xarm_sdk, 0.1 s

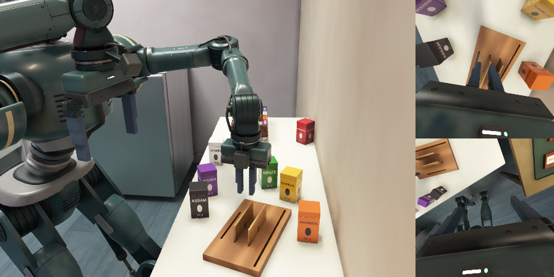R 366 -199 331, 0 0 -100, 0 -100 0, 110. L 494 101 98, -1 0 -100, 100 7 -1, 18. Base. Camera 775 -619 557, -43 82 -39, 89 45 -5
right.set_servo_cartesian([366.0, -198.7, 331.5, 180.0, 0.0, 0.0])
right.set_gripper_position(850)
left.set_servo_cartesian([494.3, 101.3, 97.6, -179.6, 0.0, 94.2])
left.set_gripper_position(141)
base.move(0.0, 0.0, 0.0)

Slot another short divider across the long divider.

right.set_servo_cartesian([366.1, -198.7, 331.4, 180.0, 0.0, 0.0])
left.set_servo_cartesian([504.6, 74.3, 90.2, -179.9, -0.1, 89.5])
base.move(0.0, 0.2, 0.0)
